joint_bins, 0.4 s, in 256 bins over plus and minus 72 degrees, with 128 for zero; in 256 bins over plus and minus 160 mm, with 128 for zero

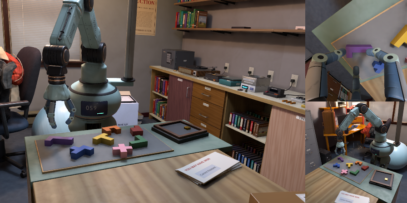R joints 17 37 93 3 43 -63, 511 -157 94, 1 0 -100, 72 69 1, 56, tips 0 -36 147, 31 18 146, -31 18 146. Torso joints 296. Base. Camera 1531 -70 438, -94 26 -24, 25 97 6

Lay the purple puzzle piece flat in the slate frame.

127 132 129 128 123 128 102 128 128 128 128 128 128 128 128 128 128 128 128 128
